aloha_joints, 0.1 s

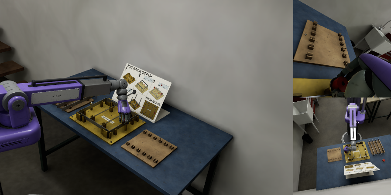R joints -11 80 167 -34 -95 114, 673 6 76, 1 0 -100, -20 -98 0, 24, tips 17 27 121, 22 66 123, 4 66 123, -13 60 119, -28 62 107. Torso joints 698. Base. Camera -5 -1280 1105, 46 73 -50, 87 -49 9
[-0.185, 1.403, 0.167, -0.595, -1.653, 1.990, 0.26, 0.017, 0.027, 0.121, 0.022, 0.066, 0.123, 0.004, 0.066, 0.123, -0.013, 0.060, 0.119, -0.028, 0.062, 0.107, 0.698, 0.000, 0.000, 0.000]

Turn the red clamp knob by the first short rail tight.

[-0.145, 1.415, 0.213, -0.436, -1.883, 2.375, 0.10, 0.016, 0.044, 0.115, 0.021, 0.055, 0.120, 0.004, 0.057, 0.120, -0.013, 0.060, 0.119, -0.028, 0.062, 0.107, 0.698, 0.000, 0.000, 0.000]
